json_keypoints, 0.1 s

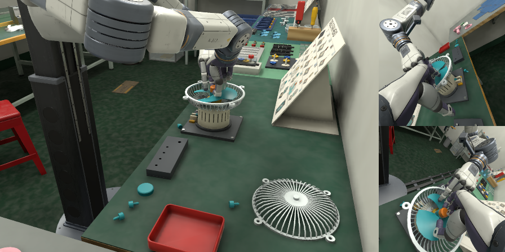R 430 -5 112, 1 -1 -100, -43 90 -1, 17, tips 18 24 106, 17 69 108, 6 43 74, -10 40 66, -21 39 59. L 379 76 100, 9 -27 -96, -28 91 -29, 63, tips 15 6 125, 15 -100 125, 6 -43 74, -10 -41 66, -21 -39 60. Base. Camera 628 -820 459, -28 83 -48, 95 32 0
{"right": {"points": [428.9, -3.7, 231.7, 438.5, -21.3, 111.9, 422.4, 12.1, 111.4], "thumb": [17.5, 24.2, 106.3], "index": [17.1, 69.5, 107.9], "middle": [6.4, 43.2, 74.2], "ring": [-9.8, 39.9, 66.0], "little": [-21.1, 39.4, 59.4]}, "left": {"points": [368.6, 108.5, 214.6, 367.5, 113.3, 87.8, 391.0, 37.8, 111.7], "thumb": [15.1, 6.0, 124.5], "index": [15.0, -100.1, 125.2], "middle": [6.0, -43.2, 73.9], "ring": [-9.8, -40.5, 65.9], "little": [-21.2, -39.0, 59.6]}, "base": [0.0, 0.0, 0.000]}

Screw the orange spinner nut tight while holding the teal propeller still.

{"right": {"points": [430.2, -3.6, 230.8, 445.7, -15.9, 110.9, 416.4, 7.3, 110.6], "thumb": [17.5, 24.3, 106.2], "index": [17.6, 68.7, 107.8], "middle": [6.4, 43.4, 74.7], "ring": [-9.9, 40.1, 65.4], "little": [-21.6, 39.7, 59.2]}, "left": {"points": [371.4, 107.2, 208.5, 370.9, 108.9, 83.7, 390.9, 46.1, 101.4], "index": [14.1, -90.8, 127.0], "middle": [6.0, -43.8, 74.6], "ring": [-9.9, -40.6, 65.4], "little": [-21.0, -38.9, 59.6]}}
